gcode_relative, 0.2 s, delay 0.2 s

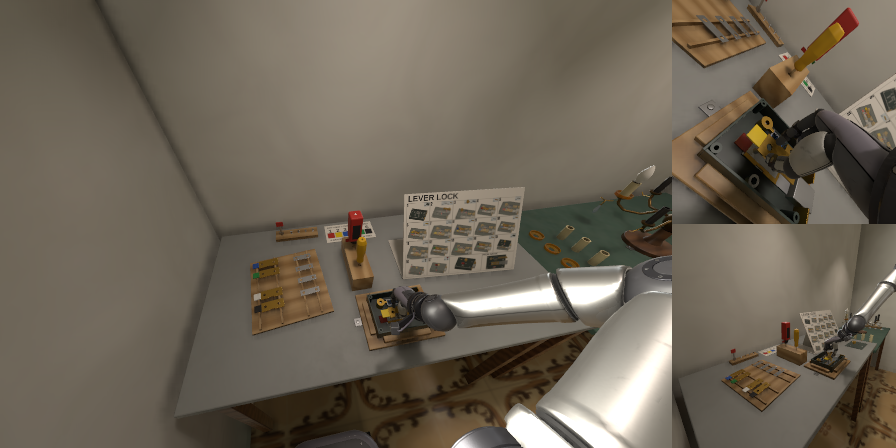R 402 -239 892, 0 5 -100, 100 0 0, 8, tips 13 25 104, 13 53 105, 6 37 53, -8 36 47. Base. Camera 132 -17 1510, 72 -13 -68, -17 -98 0

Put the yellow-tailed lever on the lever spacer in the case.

G91 G1 X0.6 Y0.5 Z-4.9 A0.0 B0.0 C0.0 S0.0
